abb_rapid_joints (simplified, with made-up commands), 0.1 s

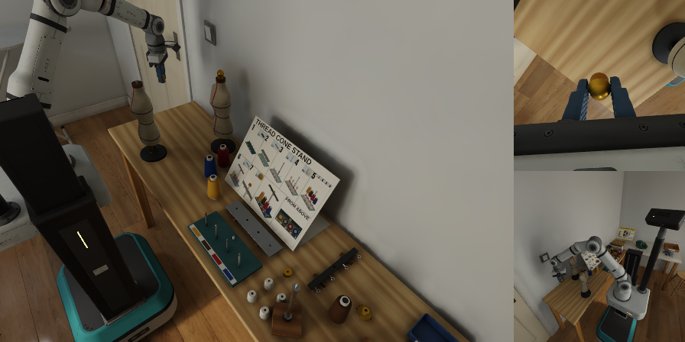R joints 68 31 91 1 57 -117, 281 -530 263, 1 0 -100, -75 66 -1, 26. Torso joints 532. Base. Camera -953 -70 919, 55 -47 -69, -61 -79 5
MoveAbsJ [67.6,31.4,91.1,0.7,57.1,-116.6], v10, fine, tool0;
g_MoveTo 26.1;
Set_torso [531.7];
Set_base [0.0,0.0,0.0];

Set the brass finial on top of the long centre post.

MoveAbsJ [68.6,24.3,96.7,0.5,58.8,-120.4], v400, fine, tool0;
g_MoveTo 16.3;
Set_base [0.1,0.0,0.0];
